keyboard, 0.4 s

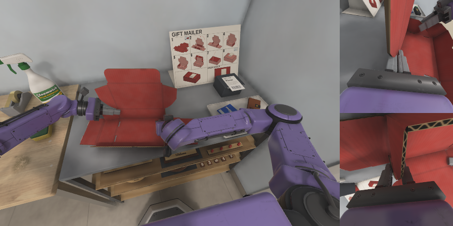R -25 498 345, -22 70 68, -98 -13 -18, 27. L -245 489 408, 90 37 21, 21 5 -98, 7. Base. Head -12 51. Camera 549, 0 78 63, 100 0 0

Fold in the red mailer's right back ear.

R> a1 f10 w11 x1 L> x2
